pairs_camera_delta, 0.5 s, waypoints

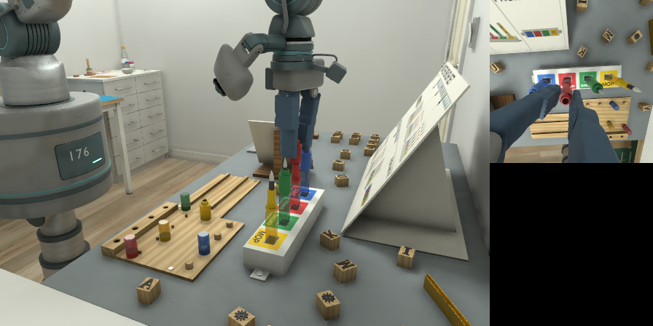R 78 -23 610, 2 94 33, -71 24 -66, 20. Base. Camera 336, -2 -94 -34

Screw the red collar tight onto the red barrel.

position x=+1 y=+5 z=+3 rotation rx=-0.1 ry=+0.0 rz=-0.1 grip=-6 | base forward=+0 left=+0 turn_left=+0.0
